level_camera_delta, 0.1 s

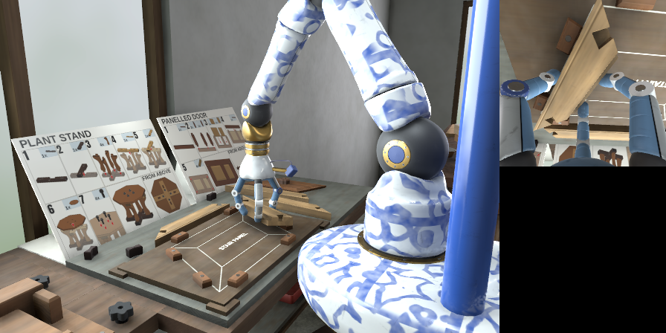R 16 347 965, 0 100 0, -84 0 -55, 58, tips 0 -43 147, 28 17 146, -29 18 146. Base. Camera 1209, 0 23 97, 100 1 0

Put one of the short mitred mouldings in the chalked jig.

R500500500500500500485t500514497i499490498m501491499 B500500500
